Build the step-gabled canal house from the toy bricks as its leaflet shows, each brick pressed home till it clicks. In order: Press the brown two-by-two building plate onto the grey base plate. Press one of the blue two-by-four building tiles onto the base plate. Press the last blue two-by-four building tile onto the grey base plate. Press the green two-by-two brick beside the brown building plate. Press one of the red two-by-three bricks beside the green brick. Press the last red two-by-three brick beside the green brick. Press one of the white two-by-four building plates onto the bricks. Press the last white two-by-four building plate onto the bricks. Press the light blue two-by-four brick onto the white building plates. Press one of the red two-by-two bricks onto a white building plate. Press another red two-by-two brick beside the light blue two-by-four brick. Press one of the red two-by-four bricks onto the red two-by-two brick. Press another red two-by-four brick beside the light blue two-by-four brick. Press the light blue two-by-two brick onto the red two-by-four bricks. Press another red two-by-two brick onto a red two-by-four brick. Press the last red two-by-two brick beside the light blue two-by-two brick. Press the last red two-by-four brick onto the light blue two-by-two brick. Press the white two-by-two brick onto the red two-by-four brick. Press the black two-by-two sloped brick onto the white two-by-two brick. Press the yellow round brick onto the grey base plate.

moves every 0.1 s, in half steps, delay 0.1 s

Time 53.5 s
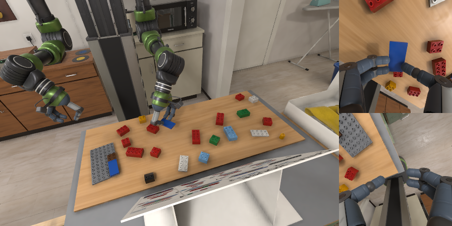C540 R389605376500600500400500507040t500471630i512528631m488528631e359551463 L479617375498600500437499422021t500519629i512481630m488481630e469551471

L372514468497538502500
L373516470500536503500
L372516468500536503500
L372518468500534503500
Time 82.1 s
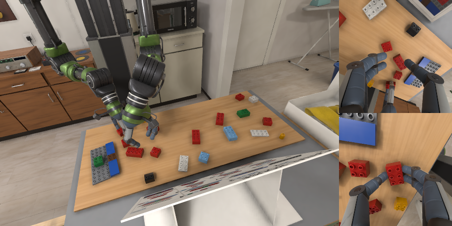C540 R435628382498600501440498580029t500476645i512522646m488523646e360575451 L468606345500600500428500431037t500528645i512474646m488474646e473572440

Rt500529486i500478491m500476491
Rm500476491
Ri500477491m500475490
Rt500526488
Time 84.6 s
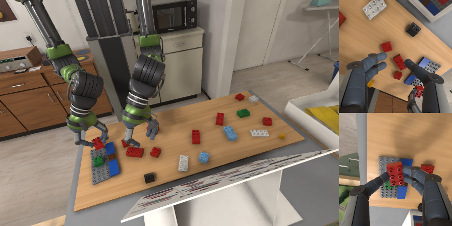C540 R418617355505600502587494549025t500480643i512521646m488523646e377572431 L468606345500600500428500431037t500528645i512474646m488474646e473572440

R489508488502526499500t500525489i500476491m500474490
R495504496500512500500 L497498502
hold
hold
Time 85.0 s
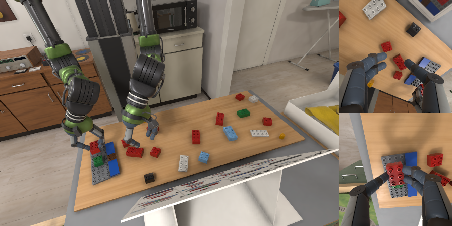C540 R416619353506600502594494534025t500479644i512521646m488522646e379570427 L468606345500600500428500431037t500528645i512474646m488474646e473572441

hold
R502518499
R502536496500502497500
R501544494
R499536496
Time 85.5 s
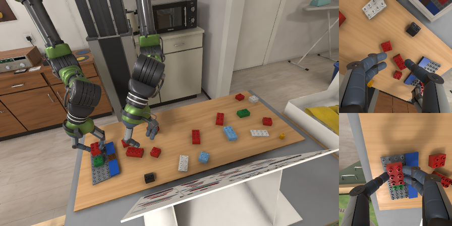C540 R417623352506600502594494533025t500479644i512521646m488522646e379570426 L468606345500600500428500431037t500528645i512474646m488474646e473572440

R499518496
R499504496
R502500499
R504500502
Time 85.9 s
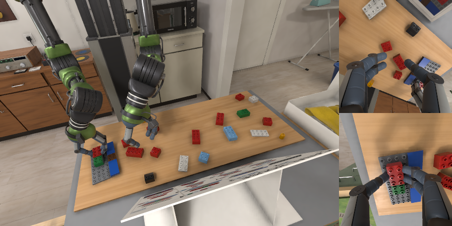C540 R417626351507600502594493533025t500479644i512521646m488522646e379570426 L468606345500600500428500431037t500528645i512474646m488474646e473572440

R502500503
R498502504
R498510504
R500518503
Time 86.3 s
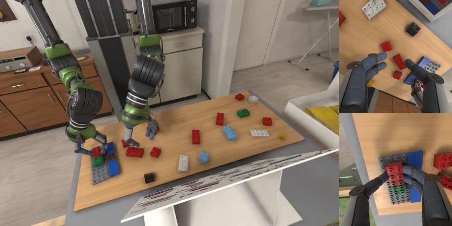C540 R417626351507600502594493533025t500479644i512521646m488522646e379570426 L468606345500600500428500431037t500528645i512474646m488474646e473572440

R498526501
R498530501
R500528503t500527487i500478491m500476491
hold
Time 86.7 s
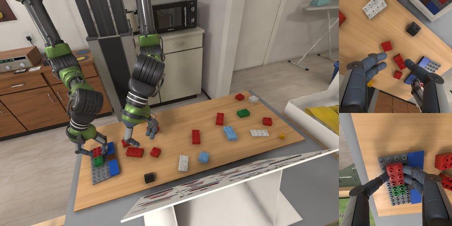C540 R417627351506600501594493533025t500480643i512521646m488522646e379570426 L468605346500600500428500431037t500528645i512474646m488474646e473572440

hold
hold
R500512503t500520492i500483495m500482494 L502504519500494500500t500502500i500497500m500497500
R500500503t500507498i500494499m500493499 L503508545500490500500
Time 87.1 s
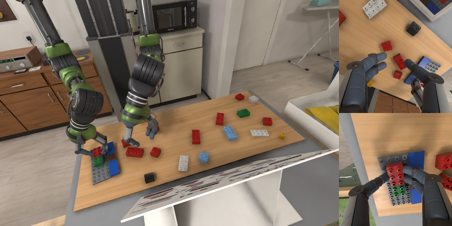C540 R417627351507600501594493533025t500480642i512521645m488523646e379570426 L468605346500600500428500431037t500528645i512474646m488474646e473572441

R500496503t500499500i500501500m500501500 L503514578502484499500t500502500m500498500
R500492503t500498500i500502500m500502500 L504516599502480499500
R500476503 L503522618502476499500
R495456504498496501500 L503530625502476499500
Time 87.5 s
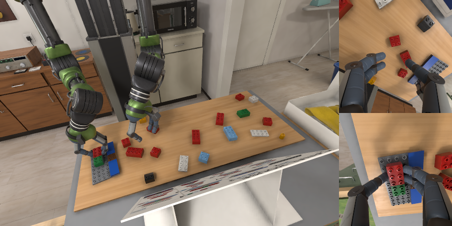C540 R417627351507600502594493533029t500477643i512523646m488525646e379570426 L468608356500600501434501425042t500530645i512471646m488471646e472574452

R480436507498488501500 L503536618502478499500
R461428511497476502500i500501500 L502540600502480499500
R444432515498468504500t500498502i500502501m500501501 L501540572502486499500
R435440516496462505500t500496502 L499538546502490499500
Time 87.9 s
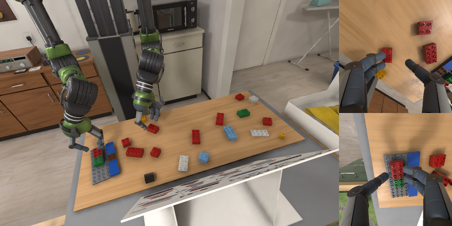C540 R413616352506600502591494541030t500477643i512524645m488525646e376571430 L469615378500600502446501416042t500530645i512471646m488471646e469574478

R430450517498460507500t500496502i500502501m500502501 L500526523
R430458517498460507500m500501500
R436470518498464507500t500498501i500501500
R446480515498470504500i500501500
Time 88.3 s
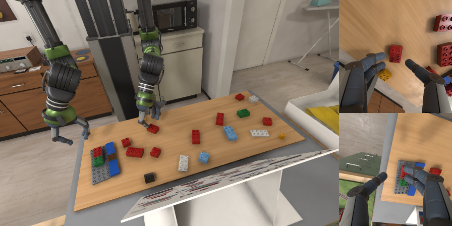C540 R402608355502600501580497560035t500473645i512526646m488526647e371573435 L469619382501600502449502414042t500530645i512471646m488471646e469574481

R466490511498480504500 L500500503
hold
hold
R498500501500500500500
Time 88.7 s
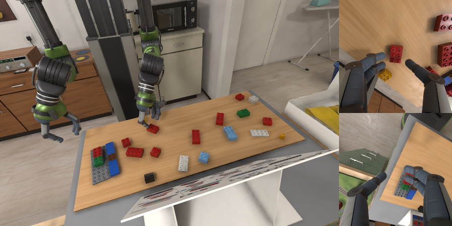C540 R395605356500600500571500570037t500472646i512526646m488527647e367574440 L469619382501600502449502414042t500530645i512471646m488471646e469574481

hold
L498502501
L498518501
L498538501500502500500
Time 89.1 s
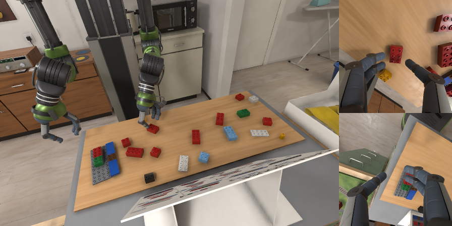C540 R395606356500600500571500570037t500472646i512526646m488527647e367574441 L469619382501600502449502414042t500530645i512471646m488471646e469574481

L500546500
L500544500
L500528500
hold
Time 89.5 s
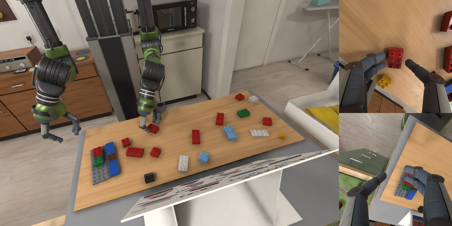C540 R395606356500600500571500570037t500472646i512526646m488527647e367574441 L469627382501600503448503415042t500530645i512471646m488471646e469574481

L500502503
Lt500496500i500504500m500504500
Lt500489500i500511500m500511500
Lt500493498i500505499m500505499
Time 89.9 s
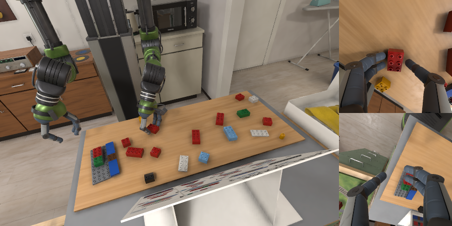C540 R395605356500600500571500570037t500472646i512526646m488527647e367574441 L469628382501600502448502415038t500528645i512472646m488473646e469573481

Lt500498500i500502500m500502500
L498500501t500495499i500503499m500504499
Lt500483494i500513496m500514496
Lt500472488i500522493m500522492
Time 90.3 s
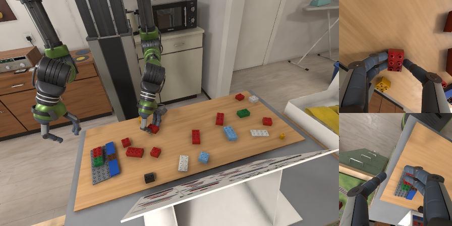C540 R395606356500600500571500570037t500472646i512526646m488527647e367574440 L469628382501600502448502415029t500523645i512477646m488477646e469573481

Lt500470485i500524491m500525490
Lt500472486i500524491
hold
Lt500473487
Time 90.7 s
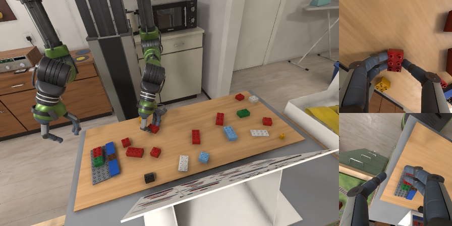C540 R395606356500600500571500570037t500472646i512526646m488527647e367574441 L469628382501600502448502415025t500520644i512478646m488478646e469574481

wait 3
L500496500
L495484496499502498500
L488470487499508498500
L469460468500516500500
L449458445500524500500
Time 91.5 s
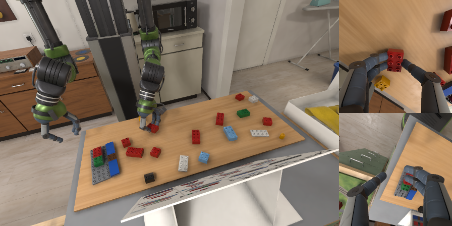C540 R395606356500600500571500570037t500472646i512526646m488527647e367574441 L468626381501600502446502416025t500520644i512478646m488478646e469574481

L432460426500532500500
L421466414502536499500
L415474409502536499500
L414478407502534499500
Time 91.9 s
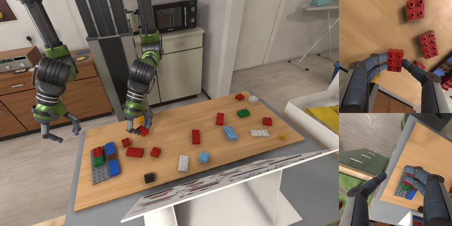C540 R395606356500600500571500570037t500472646i512526646m488527647e367574440 L458619369502600502433503426025t500520644i512478646m488478646e470575467

L412484406500534500500
L412486406500534500500
L412490406500532500500
L414494407502530499500
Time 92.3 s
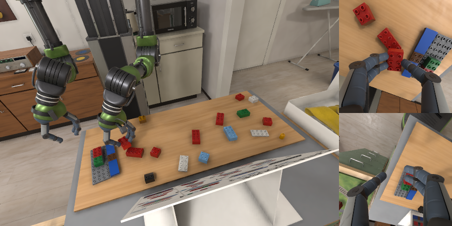C540 R395606356500600500571500570037t500472646i512526646m488527647e367574441 L441616350504600503417505444025t500520644i512478646m488478646e466572441

L421500414500526500500
L431504427500522500500
L451510447500516500500
L468514467500510500500
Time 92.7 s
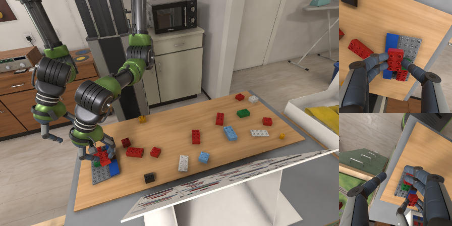C540 R395606356500600500571500570037t500472646i512526646m488527647e367574441 L429617337505600503410506456025t500520644i512478646m488478646e462567427

L484512485
Lt500474488i500525490
hold
hold
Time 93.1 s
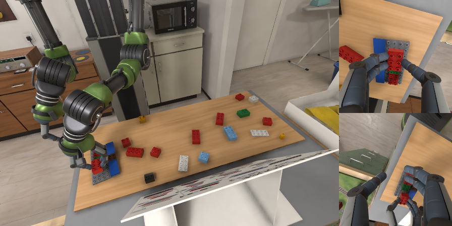C540 R395606356500600500571500570037t500472646i512526646m488527647e367574441 L425619332505600503408506460025t500520644i512478646m488478646e459564421

L500516503500502503500
L500532503
L498540504500502503500
L498532504
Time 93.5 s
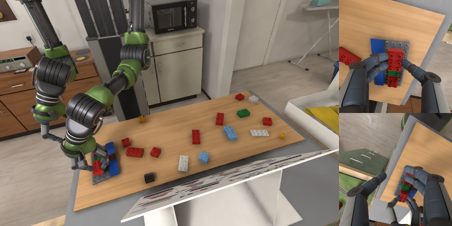C540 R395606356500600500571500570037t500472646i512526646m488527647e367574441 L425622332504600503408505461025t500520644i512478646m488478646e459564421

L500518507
L502504509
L498502507
L495500504
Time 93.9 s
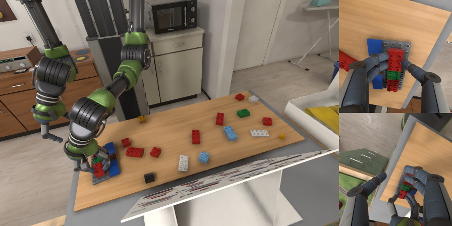C540 R395606356500600500571500570037t500472646i512526646m488527647e367574441 L424625333504600503408504461025t500520644i512478646m488478646e460564422

L497500500
L500502500
L500508500
L500518503
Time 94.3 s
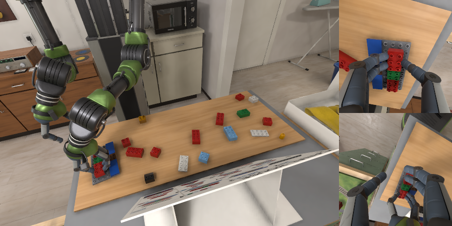C540 R395605356500600500571500570037t500472646i512526646m488527647e367574441 L424625333504600503408505461025t500520644i512478646m488478646e460564422

L500526503
L500530503
L501526502t500473487i500524492m500524491
hold
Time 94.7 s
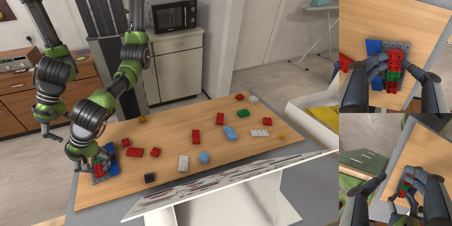C540 R395605357500600500571500570037t500472646i512526646m488527647e367574441 L424626333504600502408504461025t500519643i512477646m488477646e459564421

hold
hold
L502512503t500486495i500513497m500513497
L502500503t500501500i500501500m500501500
L502496503t500502500i500499500m500499500
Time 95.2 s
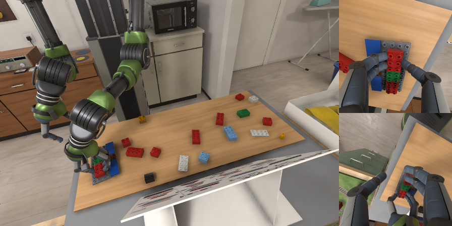C540 R395605357500600500571500570037t500472646i512526646m488527647e367574440 L424626333504600502408505461026t500519643i512476646m488477646e459564421

L501492502t500502500i500498500m500498500
L500474503t500501500
L500454503m500499500
L501444504
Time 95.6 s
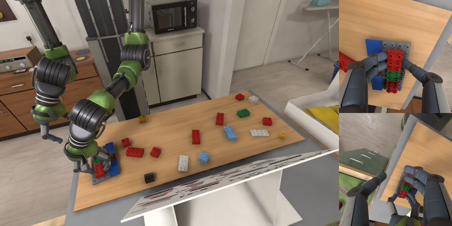C540 R395606356500600500571500570037t500472646i512526646m488527647e367574441 L424624332504600503408505461031t500522643i512474646m488474646e460564422

L501446504t500503501
L501464502t500504501i500499500
L500480500t500505501m500499500
Lt500504501
